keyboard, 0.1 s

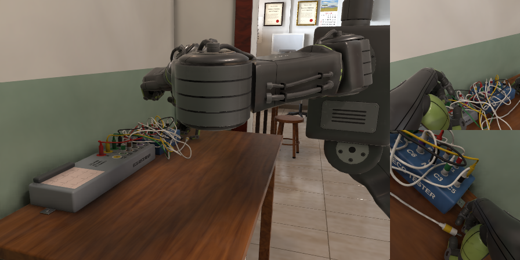R -31 337 1230, -1 100 -9, -99 0 12, 12, tips 17 28 106, 17 67 108, 6 43 75, -10 40 66, -22 39 59. L -82 125 872, -2 77 64, 82 38 -44, 13, tips 18 -27 106, 18 -66 108, 6 -43 74, -10 -40 66, -21 -39 59. Base. Camera 333, 0 23 97, 100 -1 0

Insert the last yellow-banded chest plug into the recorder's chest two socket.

R> f2
